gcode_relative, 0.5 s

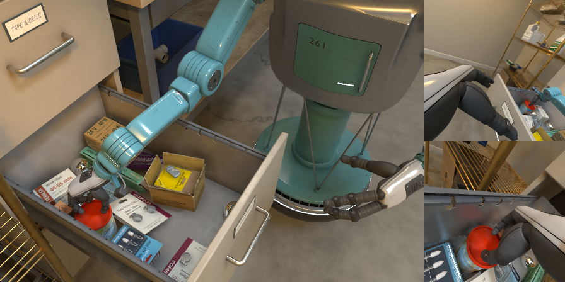R 730 -372 557, 8 5 -100, 53 -85 0, 24, tips 15 20 124, 15 75 125, 6 43 73. L 534 131 792, 5 -91 -41, -100 -6 2, 96, tips 15 12 123, 21 -106 124, 4 -106 125. Camera 1003 133 1335, -59 -35 -73, -51 86 0

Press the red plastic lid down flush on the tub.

T1 G91 G1 X0.5 Y-0.8 Z-13.1 A0.0 B0.0 C0.0 S28.9
T1 M100 (thumb) 0.1 -2.1 0.6
T1 M100 (index) 0.0 2.0 0.4
T1 M100 (middle) 0.0 -0.6 0.0
